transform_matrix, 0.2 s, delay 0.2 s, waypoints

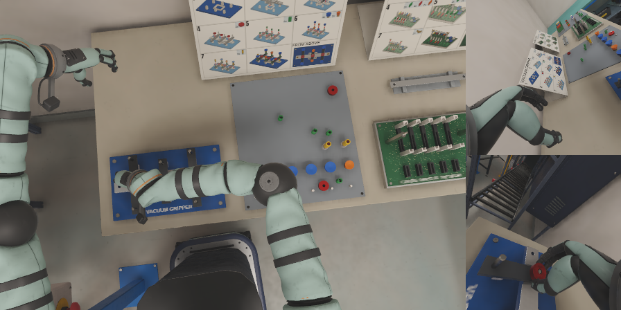R 438 141 61, -1 -1 -100, 54 84 -1, 21, tips 10 22 104, 21 57 105, 5 56 105. L 662 124 295, 0 0 -100, -49 87 0, 50, tips 13 -8 105, 20 -71 106, 5 -71 106. Base. Camera 308 -125 1042, 17 -2 -99, -15 -99 0
right matrix: -0.843 0.538 -0.007 0.438 0.538 0.843 -0.012 0.141 0.000 -0.014 -1.000 0.061; gripper: 0.021; thumb: 0.010 0.022 0.104; index: 0.021 0.057 0.105; middle: 0.005 0.056 0.105
left matrix: -0.872 -0.489 0.002 0.662 -0.489 0.872 -0.001 0.124 -0.002 -0.002 -1.000 0.295; gripper: 0.050; thumb: 0.013 -0.008 0.105; index: 0.020 -0.071 0.106; middle: 0.005 -0.071 0.106
base: 0.000 0.000 0.000

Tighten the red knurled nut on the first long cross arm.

right matrix: -0.136 0.991 -0.003 0.438 0.991 0.136 -0.008 0.142 -0.007 -0.004 -1.000 0.061; gripper: 0.007; thumb: 0.015 0.032 0.102; index: 0.019 0.053 0.104; middle: 0.005 0.052 0.103
left matrix: -0.873 -0.487 0.000 0.662 -0.487 0.873 0.004 0.123 -0.001 0.003 -1.000 0.296; index: 0.020 -0.071 0.105
